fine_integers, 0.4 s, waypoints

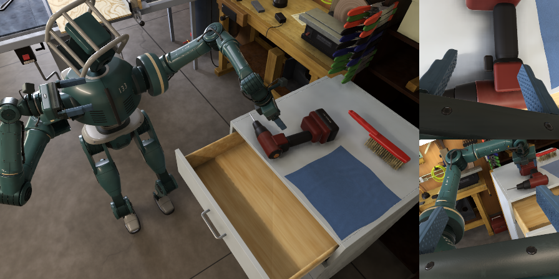R 268 -82 1374, 14 99 -7, 99 -15 -8, 110. L 538 505 1172, 29 49 -82, 90 -42 6, 76. Camera 1069 -119 2012, -54 32 -78, 53 85 -1
26804,-8172,137445,-14034,-11204,-12229,11000,53840,50464,117213,-23202,-15047,-7740,7600

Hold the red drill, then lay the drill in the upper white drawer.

26815,-8189,137458,-14024,-11204,-12225,11000,60095,53589,114070,-21675,-17594,-5377,7600
